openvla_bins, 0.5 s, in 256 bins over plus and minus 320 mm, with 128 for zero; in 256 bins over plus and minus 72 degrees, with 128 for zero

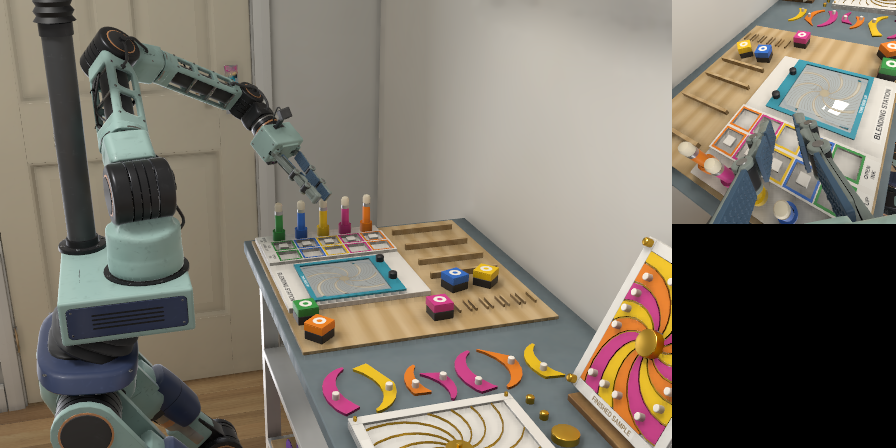R -41 -71 1798, 60 75 -28, -60 19 -78, 25. Base. Camera 747, 0 -93 -37

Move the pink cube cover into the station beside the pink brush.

163 150 87 138 85 150 105 128 128 128
